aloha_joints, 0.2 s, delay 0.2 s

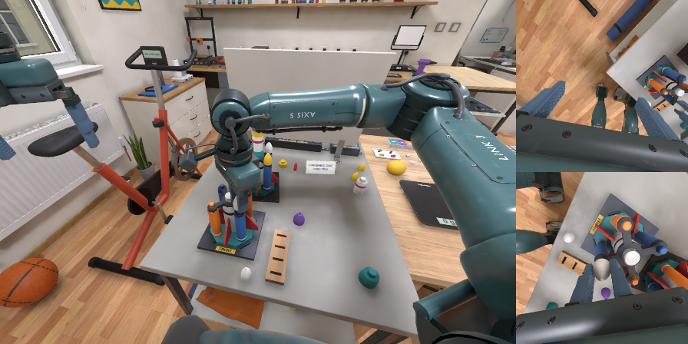R joints 101 30 -95 106 -81 88 -29, 418 -78 161, 0 0 -100, 97 25 1, 25. L joints 120 39 -97 83 -68 105 -135, 486 218 324, 0 0 -100, 0 -100 0, 110. Torso joints 328. Base. Camera 112 -26 488, 75 -24 -62, -30 -95 0
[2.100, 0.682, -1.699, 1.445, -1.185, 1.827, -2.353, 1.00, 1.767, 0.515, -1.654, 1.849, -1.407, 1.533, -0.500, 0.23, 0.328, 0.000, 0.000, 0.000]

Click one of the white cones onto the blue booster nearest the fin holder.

[2.100, 0.682, -1.699, 1.445, -1.185, 1.827, -2.353, 1.00, 1.748, 0.518, -1.665, 1.858, -1.428, 1.514, -0.495, 0.00, 0.328, 0.000, 0.000, 0.000]
